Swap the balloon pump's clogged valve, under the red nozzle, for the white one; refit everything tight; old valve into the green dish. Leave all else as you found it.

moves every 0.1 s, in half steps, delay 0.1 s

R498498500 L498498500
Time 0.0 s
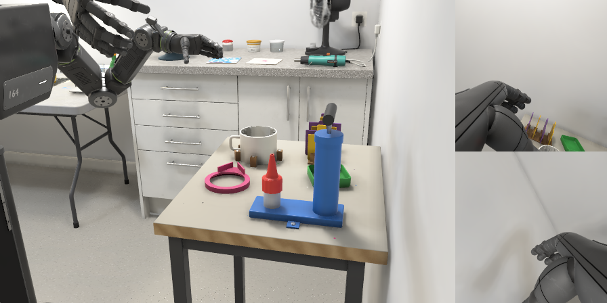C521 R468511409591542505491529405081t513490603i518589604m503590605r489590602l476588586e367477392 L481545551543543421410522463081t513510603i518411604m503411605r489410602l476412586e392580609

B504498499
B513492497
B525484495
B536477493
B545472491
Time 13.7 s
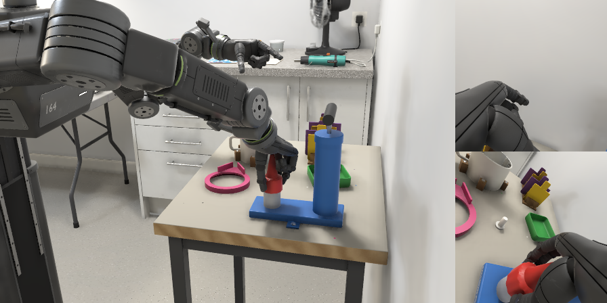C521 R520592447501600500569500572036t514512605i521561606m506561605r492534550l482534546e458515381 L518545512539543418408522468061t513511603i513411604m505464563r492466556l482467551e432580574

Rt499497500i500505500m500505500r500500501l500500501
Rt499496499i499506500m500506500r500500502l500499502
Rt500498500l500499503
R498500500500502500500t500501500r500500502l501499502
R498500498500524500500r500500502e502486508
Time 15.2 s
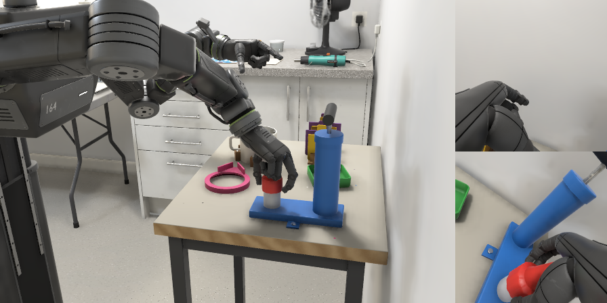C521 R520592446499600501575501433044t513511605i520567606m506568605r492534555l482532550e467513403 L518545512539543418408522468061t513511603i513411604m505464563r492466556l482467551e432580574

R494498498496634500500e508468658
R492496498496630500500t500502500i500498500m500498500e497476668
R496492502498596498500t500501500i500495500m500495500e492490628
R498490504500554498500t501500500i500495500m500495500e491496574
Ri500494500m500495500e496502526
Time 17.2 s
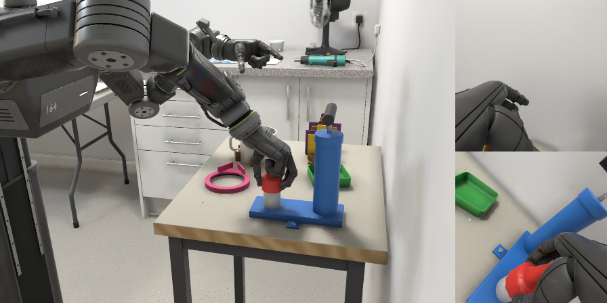C521 R520591446499600499600501498032t512514604i520559606m504558605r492533550l482533544e462511390 L518545512539543418408522468061t513511603i513411604m505464563r492466556l482467551e432580574

R494500500502380500500e475502448
R494500500502394500500t502524494m500487496r500501499l500501499
R496500500502408498500t502520495i499485496m500489496e492526474
R496498500502434498500t501509499i500494499m500495499
Rt501500500i500501500m500500499r500499501l500499501
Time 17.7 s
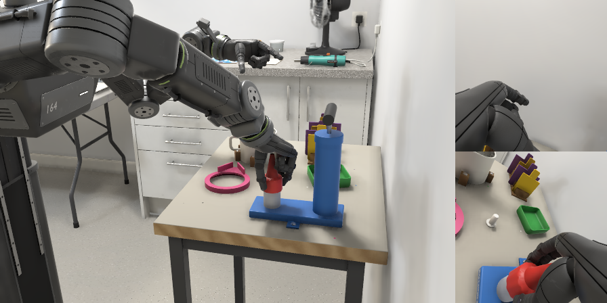C521 R520591447500600499574501568032t511514604i520560606m504559605r492534548l482535543e458513382 L518545512539543418408522468061t513511603i513411604m505464563r492466556l482467551e432580574

R496500496502508500500t501499500m500501500e498514492
R496502496500546500500t500499500i499502500m500502500e498510494
R496500498500574500500t500498500i500502500m500502500
R498500496500598498500t500496500i500504500m500504500
R500498496502616498500i500507499m500506499r500500503l500500502
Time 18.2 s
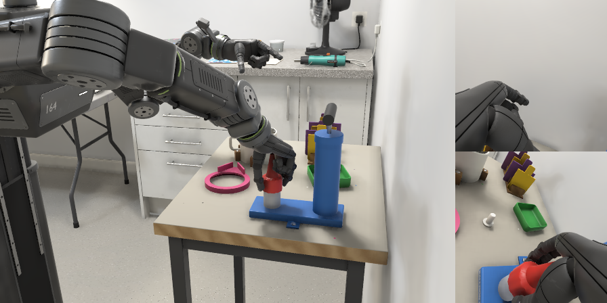C521 R520592446499600499591502542040t512511604i520564606m504564605r492533549l482533544e458515381 L518545512539543418408522468061t513511603i513411604m505464563r492466556l482467551e432580574

R500498496502628496500t501499500i500505499m501506499l500500503
R500496498500632496500i500502499m501503500e537510575
R496498500498634498500t501501500r500500502e540492597
R494498500498634500500i500499500r500500502l500500501e538464625
R494498498498634500500m500499500l500500501e530454640
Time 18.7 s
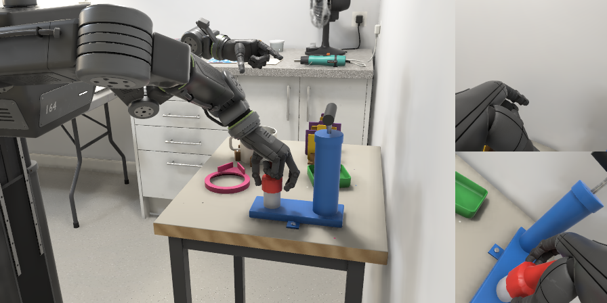C521 R520592446500600501586501449045t512510604i520568605m505568605r492533553l482533547e465516397 L518545512539543418408522468061t513511603i513411604m505464563r492466556l482467551e432580574

R494498498496632500500r500500502l500500501e520458650
R494496498496634502500l500500501e509464662
R494496498496630502500t500502500i500498500m500499500r500501502l501499502e495474666
R496492502498598500500t500505500i500495500m500495500r500501501e492490628
Rt500501500e493500572
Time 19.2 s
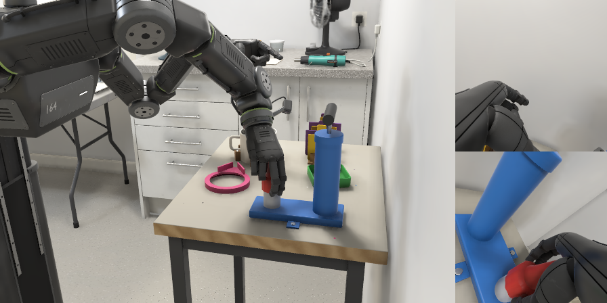C521 R519592445499600500510500401043t512511604i520566605m505566605r492533556l482533549e467508428 L518545512539543418408522468061t513511603i513411604m505464563r492466556l482467551e432580574

R500492502500518498500t501500500i500495500m500495500
R498496498i500495500m500495500
R498496498500498500500m500495500
Ri500496500m500495500
R498498500500496500500i500501500m500495500
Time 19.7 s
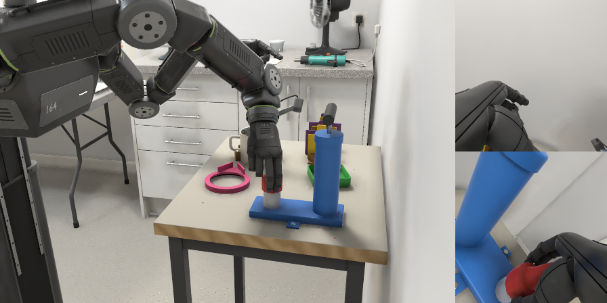C521 R519591445500600500503500400037t512510604i520560605m505559605r492534556l482532550e466508431 L518545512539543418408522468061t513511603i513411604m505464563r492466556l482467551e432580574

R498498500500494500500t501509499i500497499m500497499
R498500498500464500500t501519497i499492498m500492497r500500498l500501498e501494466
R498500498500422500500t502525495i499488497m500489495e505490424
R500500498502390500500t501519497i499491498m500491497r500500497l501500498e504498382
R500498500502374500500t501521496i499490498m500491497l501500498e496496374
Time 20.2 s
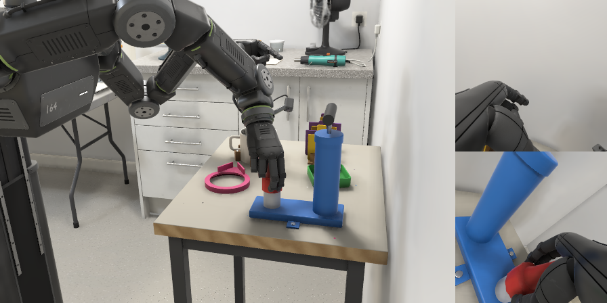C521 R519591445499600499530499405033t513513604i520559605m505558605r492534554l482533548e467507426 L518545513539543418408522468061t513511603i513411604m505464563r492466556l482467551e432580574

R500498500502370500500t501523494i498489497m499490496r500500498e490508372
R500500502502368500500t501526493i498488497m499488496r500500498l500500498e482528362
R498498502502368500500r500500498l500500498e474540360
R498498502502370498500i499487497r500500498
R498498502502370498500r500500498l500500498
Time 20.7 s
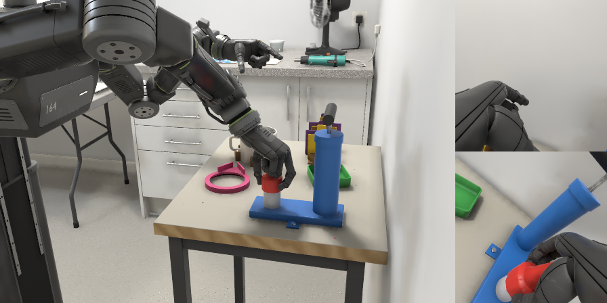C521 R520591446499600499598501479032t513514604i519559605m504558605r492533551l482533545e463510393 L518545512538543418408522468061t513511603i513411604m505464563r492466556l482467551e432580574

R496500502502370500500
R496500502502382500500
R496500500502398500500t501524494m501487495r500501498l500501499
R496500500502412500500e494508484
R498498500502434498500t501512498i499493499m500493498r500500499
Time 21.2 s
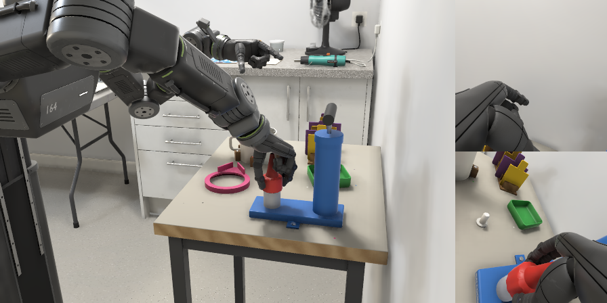C521 R520591446499600499581501559032t512515604i520560605m505559605r492534548l482534543e459508385 L518545512539543418408522468061t513511603i513411604m505464563r492466556l482467551e432580574

R496498500504458498500t501500500i499500500m499500500r500499501l500499501e496548472
Rt501500500i500501500m499501500
Rt500499500i500502500m500502500
Rt500499500i500502500m500502500
Rt500498500i500502500m500502500
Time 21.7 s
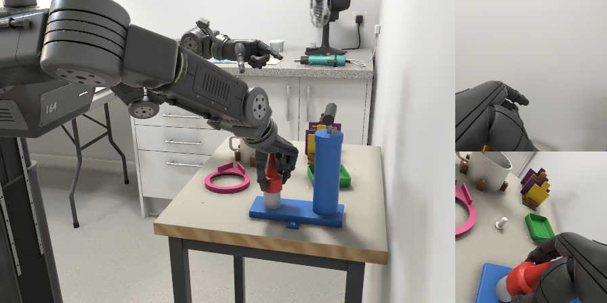C521 R520591446500600500569500573037t513512604i520562606m504561606r492533549l482533544e458514381 L518545512539543418408522468061t513511603i513411604m505464563r492466556l482467551e432580574

Rt500496500i500505500m500507500r500500503l500500501
R498500498t500497500l500500503
Rt500499500m501504500
Rt500501500r499501503l500500504
R498498498498516500500e502492506
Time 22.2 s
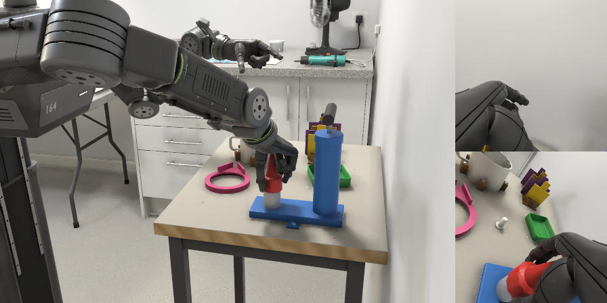C521 R520591446500600500569500572045t513510604i520567606m505568606r492533552l482533547e458514381 L518545512539543418408522468061t513511603i513411604m505464563r492466556l482467551e432580574

R496500498498544502500t500501500r500501503l501499502e502488508
R496500500500568502500r500500502l501500501e502506502
R498498500500590500500
R500496498500610496500l500500501
R500496498500624496500
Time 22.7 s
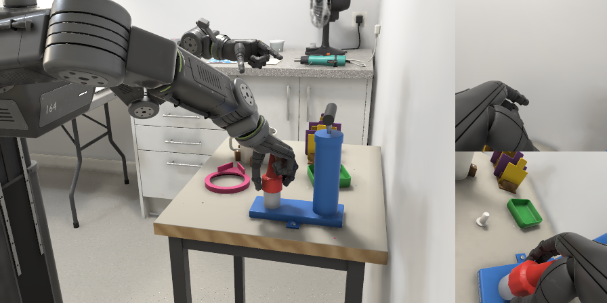C521 R520592446498600499592502539044t513510604i520567606m505568606r492534555l482533550e458514382 L518545512539543418408522468061t513511603i513411604m505464563r492466556l482467551e432580574

R500496498500632496500e533514563
R498498498500634498500e539500591
R494498498498634498500e538472617
R494500498496634500500e530456638
R494498498496632500500e524466644
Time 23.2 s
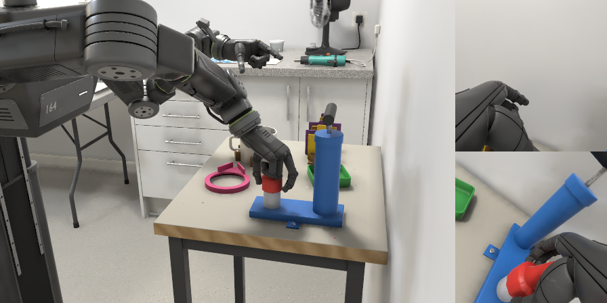C521 R520592446499600501578501438044t513510604i520567606m505568606r492534555l482532550e466513402 L518545512539543418408522468061t513511603i513411604m505464563r492466556l482467551e432580574

R494496498496634500500e512470652
R492496498496634500500e499476660
R494494502498610500500t500505500i500495500m500494500e490484644
R498490504500566498500t500501500
Rt501500500i500495500m500494500
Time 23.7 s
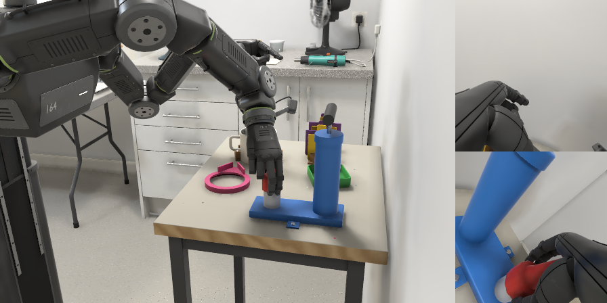C521 R519592446500600500505500400039t512512605i520564606m505563606r492534555l482532550e466508430 L518545513539543418408522468061t513511603i513411604m505464563r492466556l482467551e432580574

Ri500494500m500494500
R498498498500498500500t500499500i500494500m500494500
Ri500494500m500494500
R498498502500496500500t500506500i500497499m500497499
Rt501515498i499494498m500494497r500500498l500501498
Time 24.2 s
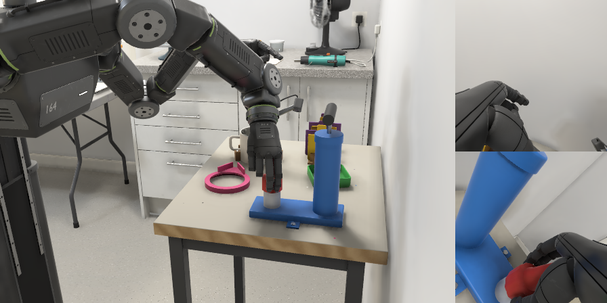C521 R519591445500600500503500400036t513510605i520559606m505559606r492534555l482532550e466508431 L518545512539543418408522468061t513511603i513411604m505464563r492466556l482467551e432580574

R498500500500474500500t501522496i499490497m500490495l501500498e502496476
R498500498500434500500t501521496i499489497r500500497l501500498e503488436
R500498498502396500500t501521495i498487496m499487495l501500498e504492394
R500498500502378500500i498487497m499488496r500500498e500500374
R500498500502372500500t501522495r500500498l500500498e492502374
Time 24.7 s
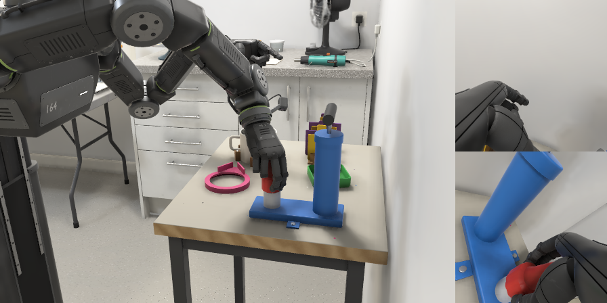C521 R520591445500600500550500414032t513513604i520559605m504558605r492534552l483533547e467506417 L518545512539543418408522468061t513511603i513411604m505464563r492466556l482467551e432580574

R498498502502370500500r500500498l500500498e484522364
R498498502502368500500e476540358
R498498502502368500500r500500498l500501498
R496498502500368498500
R496500502500368500500
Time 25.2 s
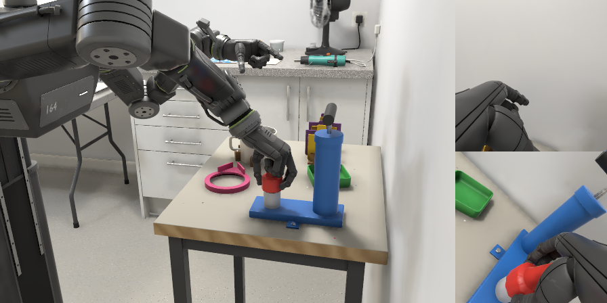C521 R520591446499600499600501493032t513513604i520559606m504558605r492533549l482534544e462510391 L518545512539543418408522468061t513511603i513411604m505464563r492466556l482467551e432580574

R494500500502376500500t500522495r500501498l500501499e475506444
R494500500502390500500e483506464
R496500498504404500500e490520472
R496498498502426498500t501511498i499493498m501493498
R496498498504456498500t501500500i500499500m500499500r500499501
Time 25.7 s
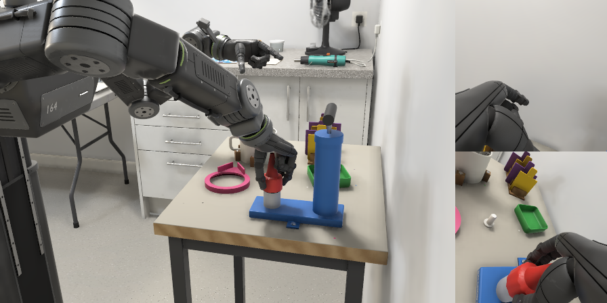C521 R520591447500600499575501566032t512514604i520559606m504559606r492534548l482535543e458512382 L518545512539543418408522468061t513511603i513411604m505464563r492466556l482467551e432580574

R496500496502496500500t501499500i500501500m500501500e500510496
R496500496500538502500t500499500i500501500m499501500e502498504
R496502498500568502500t500498500i500502500m500502500e502512500
R498500498500590500500t500497500i499502500m500502500
R500500496500610498500t500496500i499507499m500507499r500500503l500500502
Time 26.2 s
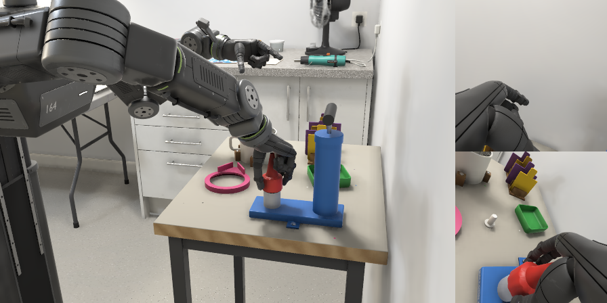C521 R520591446498600499589502546039t513511604i520563606m504563606r492533549l482535543e458514381 L518545512539543418408522468061t513511603i513411604m505464563r492466556l482467551e432580574

R500496494500624496500t500499500m501507499l500500503
R498496498500632496500i500504499m501505499r500499503l500499502e535510569
R498496500500634496500t500501500i500501500m501501500r500501503l501498503e539500591
R496500500498634498500t500501500i500499500r500501503l501498503e538472617
R494500498498634500500m500499500r500501503e532458638
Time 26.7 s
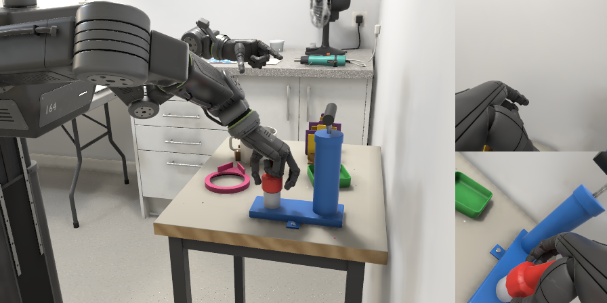C521 R520591446500600501589501454046t513510604i520569605m505569605r492534553l482533548e465515395 L518545512539543418408522468061t513511603i513411604m505464563r492466556l482467551e432580574

R494498496496632500500e524460646
R494496498496634502500l500500501e510466652
R492498498496634502500e501478664
R494494502498610500500t500505500i500495500m500495500l500500501e492486644
R498490504500566498500t500501500
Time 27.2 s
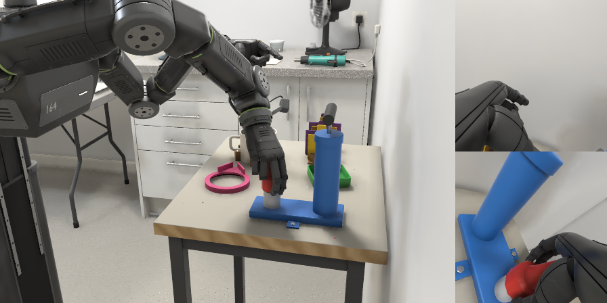C521 R519592445499600500514500401044t512510604i520567605m505567605r492534555l482532549e467508427 L518545512539543418408522468061t513511603i513411604m505464563r492466556l482467551e432580574

Rm500495500
R498496498500506500500i500496500m500495500
R498498498500498500500t500499500i500496500m500495500
Ri500496500m500495500
R498498500500496500500i500496500m500495500
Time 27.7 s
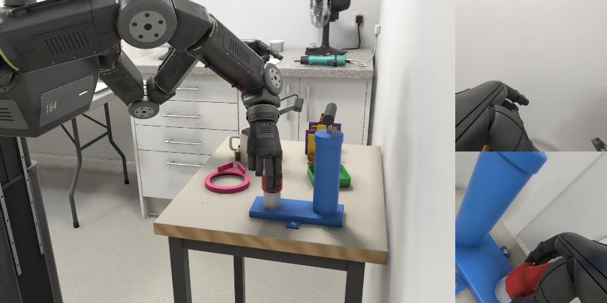C521 R519591445500600500503500400037t512511604i520560605m505559605r492534555l482532550e466508431 L518545512539543418408522468061t513511603i513411604m505464563r492466556l482467551e432580574

Rt500502500i500501500m500499500
R498498498500474500500t501510499i500497499m500496498r500500499l500501499e504498480
R498500498500434500500t501518497i499493498m500493497r500500497l500500498e503488442
R500500498500398500500t502522496i499490498m500490496e502492396
R500498500502378500500l501500498e500500376
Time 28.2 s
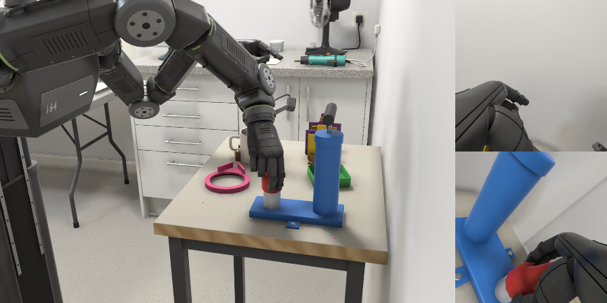C521 R519591445499600499533499406033t513514604i520559605m505558605r492534553l482533548e467506423 L518545513539543418408522468061t513511603i513411604m505464563r492466556l482467551e432580574

R500498500502372500500t501521496i499489498m500489497r500500498l501501498e492502372
R500498502502370500500r500500498e484522362
R500498502502368500500r500500498l500500498e478540362
R500498502502368500500r500500498l500500498
R498500502502368498500
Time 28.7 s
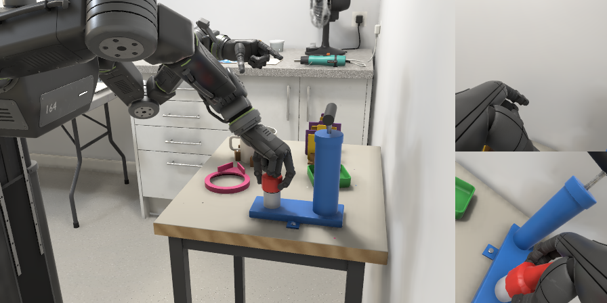C521 R520591446499600499596501474032t513514604i520559605m505558605r492534550l483533545e464510395 L518545512538543418408522468061t513511603i513411604m505464563r492466556l482467551e432580574

R496500502502370500500t501521495r500500498l500500498
R494500502502378500500
R494500500502394500500
R496500500502410500500r499501499l500501499e492500484
R496498500502426500500t501513498i499492499m500492498l500501500e494538472
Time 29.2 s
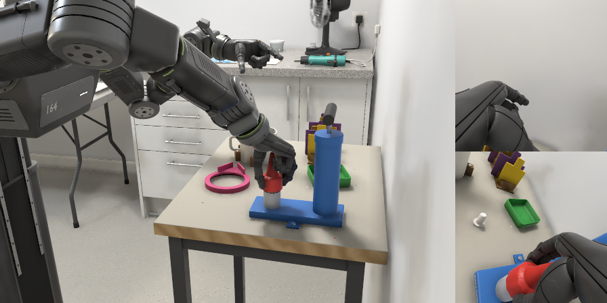C521 R520591446499600498583501556032t512515604i520560605m505559606r492534548l482533543e459508385 L518545512539543418408522468061t513511603i513411604m505464563r492466556l482467551e432580574

R496498500504452500500t500503500i500498500m500498500r500500501l500500501
R496500498504476500500t500499500i500501500m500501500r501499501l500499500
R496500498502492500500t500499500i500501500m500501500l500499500
Rt500498500i500502500m500502500
Rt500498500i500502500m500502500
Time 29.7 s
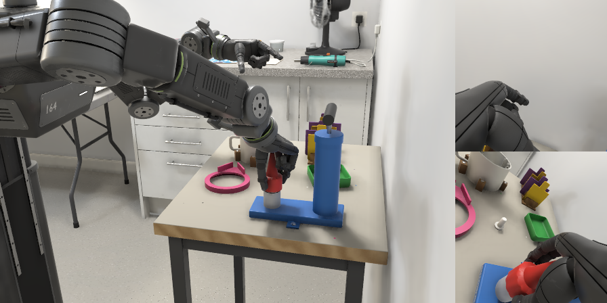C521 R520591446500600500569500572037t512512605i520562606m505561606r493534549l482533544e458513381 L518545512539543418408522468061t513511603i513411604m505464563r492466556l482467551e432580574

Rt500495499i500506499m500508499r500500501l501500501
Rt501498500r499500503l500501503
Rt501500500i500504500m500505499l500500503
R498500500500508500500i500501500m500501500
R498500498500534500500r500501503l500500501e502488508
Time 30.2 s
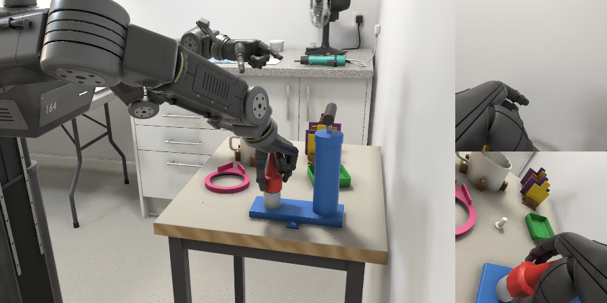C521 R520591446500600500570500572045t512510604i520568605m505568605r492533552l482533546e458513381 L518545512539543418408522468061t513511603i513411604m505464563r492466556l482467551e432580574

R496500498500562500500l500500501e502504502
R496498498500584500500r500501503l500500501e504522500
R498496498500604498500r500500502l500500501
R500496498500620498500l500500501
R500496498500630496500l500500501e533512561
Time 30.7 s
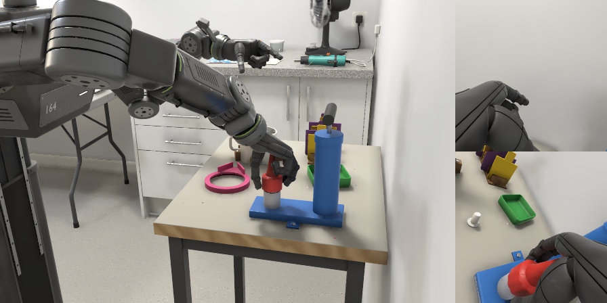C521 R520591446498600500596502527045t513510604i520567605m505568605r492534555l482533548e459515382 L518545512539543418408522468061t513511603i513411604m505464563r492466556l482467551e432580574

R498498498500634496500l500500501e539504585
R496498498498634498500l501500502e540480611
R494500498498634500500e534460633
R494498498496634500500e526460644
R494496498496634500500e516466654
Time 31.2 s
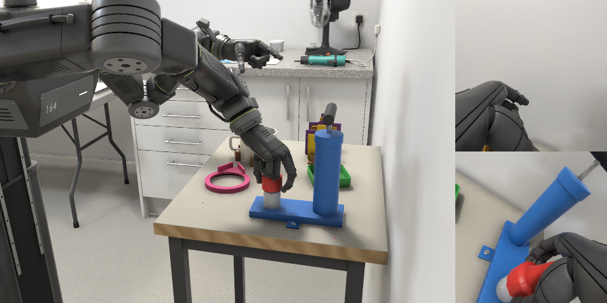C521 R520592446499600501576501435045t513511604i520567605m505568605r492534555l482533550e466514400 L518545512539543418408522468061t513511603i513411604m505464563r492466556l482467551e432580574

R492496498496634500500e503472660
R494494500498620500500i500496500m500496500e492482654
R498492504500580498500i500495500m500495500
R500490506i500495500m500495500
R498494502500510500500i500495500m500495500
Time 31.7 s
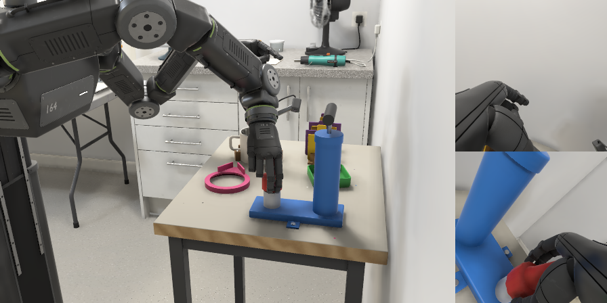C521 R519591446500600500504500400041t512510604i520564605m505564605r492534555l482533550e467508429 L518545513539543418408522468061t513511603i513411604m505464563r492466556l482467551e432580574

R496496498i500496500m500495500
R496498498500496500500i500496500m500495500
Ri500498500m500495500
R498498500500496500500t500507500i499498500m500497499
R498498500500484500500t501515498i499494499m500494497r500500498l500500498e502498490
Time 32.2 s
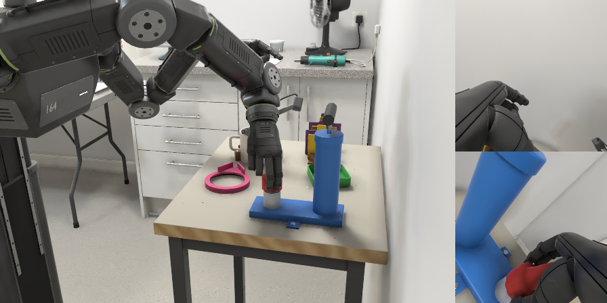C521 R519591445500600500503500400036t513511604i520560605m505559606r492534555l482533550e466507431 L518545512539543418408522468061t513511603i513411604m505464563r492466556l482467551e432580574

R498500498500446502500t501522496i499490498m500490496e503492450
R498500498500408502500i499490497r500500497e503488412
R500498498502382500500t501522495i499488497m500488496l500500498e500496378
R500498500502372500500t500522495r500500498e494500374
R500498500502370500500r500500498l501500498e488516368
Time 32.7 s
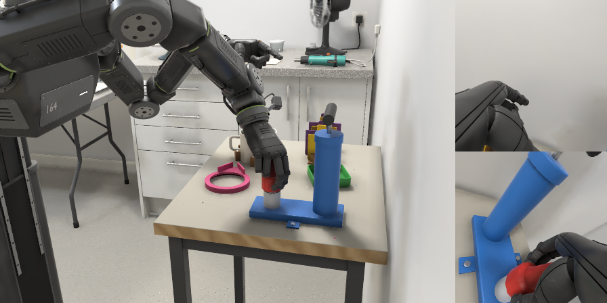C521 R520591445499600499561500421033t514513604i521559605m506558605r492534552l482533547e466506413 L518545512539543418408522468061t513511603i513411604m505464563r492466556l482467551e432580574

R498498502502368500500r500500498l501501498e480538358
R498498502502368498500
R498498500502368498500r500500498l500500498
R496498500502370498500
R496500500502374500500r500500498l500500498
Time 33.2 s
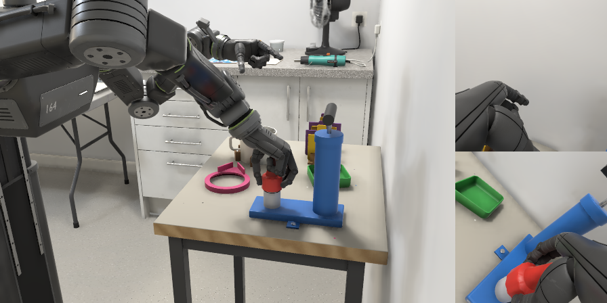C521 R520591446499600499600501506033t513514604i521559605m506559605r492534549l482534544e461509389 L518545512539543418408522468061t513511603i513411604m505464563r492466556l482467551e432580574

R494500500502388500500
R496500500502404500500e490498482
R496498500502418498500t501516497i498491498m499490497r500501499e494536472
R498498498502444498500t501505499i499497499m500496499r500501500
R498500496504474500500t500499500i500501500m500501500r500500501e496542476
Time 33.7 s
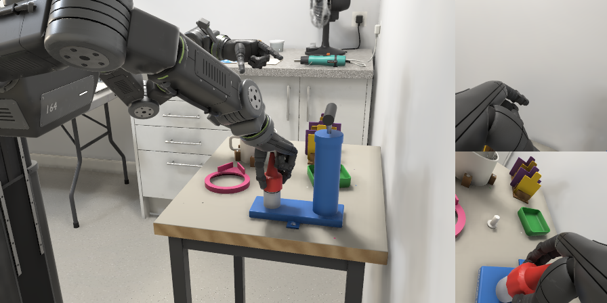C521 R520591447500600499575501566033t512514604i520559605m505559605r492534548l482534543e459509384 L518545512539543418408522468061t513511603i513411604m505464563r492466556l482467551e432580574

R496500496502518502500t500499500i501501500e498522488
R494500498500556502500t499499500i500501500m500502500e498522490
R496500498500582500500t499498500i500502500m500502500e502528496
R500500496500606498500t500495500i500506500m500506500r500500501l500500501
R502498494500622496500t500498500i499507500m500505499r500500503l500499503
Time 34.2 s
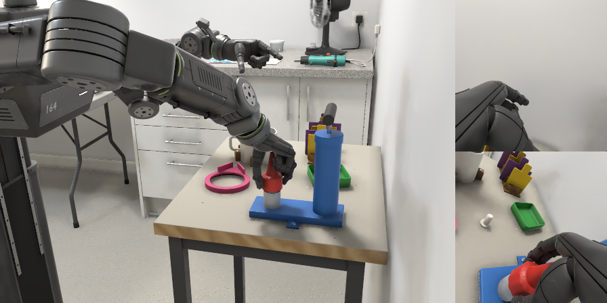C521 R520591446498600499593502538041t512510604i521564605m506565606r492534549l482534543e458517381 L518545512539543418408522468061t513511603i513411604m505464563r492466556l482467551e432580574

R500496496500630496500i499505500l500499502e533514559
R498496500500632496500t500502500i499501500m500501500l500499504e539494585
R496498500498634498500r499500502e542472613
R496498500496634498500l500500503e536450637
R494498498496634498500r500500502l500500502e528454646
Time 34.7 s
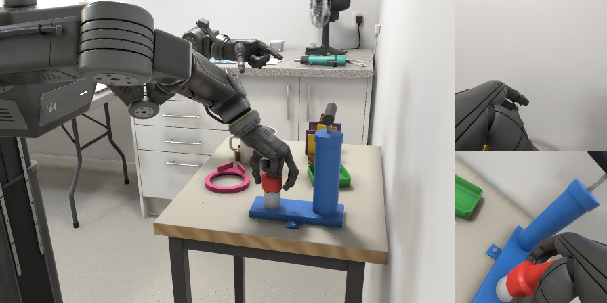C521 R520591446499600501583502444045t513511604i520568605m506568605r492534553l482533548e466514399 L518545512539543418408522468061t513511603i513411604m505464563r492466556l482467551e432580574

R494496498496634500500r500500502e516460652
R494496496496634500500l500500501e505470660
R496494500498624500500t500503500i500497500m500496500r500500502e495480660
R498490504498584498500t500505500i500495500m500495500
R500488504500542496500t501500500i500495500m500495500
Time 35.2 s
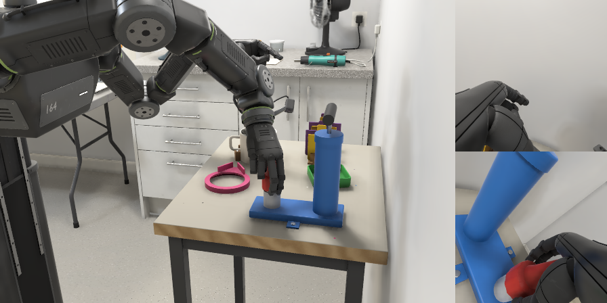C521 R519591446499600500508500400041t512512604i520565605m506565605r492534555l482533550e467508429 L518545513539543418408522468061t513511603i513411604m505464563r492466556l482467551e432580574

Ri500495500m500495500
Ri500495500m500495500
R498498498500498500500i500495500m500495500
Ri500494500m500494500
R498498502500496500500t500501500i500499500m500499500
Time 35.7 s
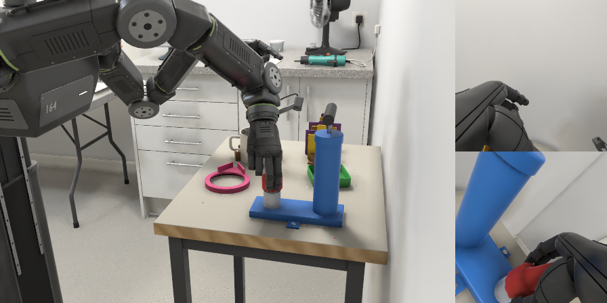C521 R519591445500600500502500400036t512511604i520560606m506559606r492534556l482533550e466507431 L518545512539543418408522468061t513511603i513411604m505464563r492466556l482467551e432580574

R498498500500486500500t501510499i499495498m500496498r500500499
R498500500500450500500t501518497i499491497m499492496r500500497l501500498e501490460
R500500498500412500500t502522496i499488497m499489496e503488418
R500498500500384500500t501521496e502500378
R500498500502372500500t501521495i499488497r500500498l501500498e494498372
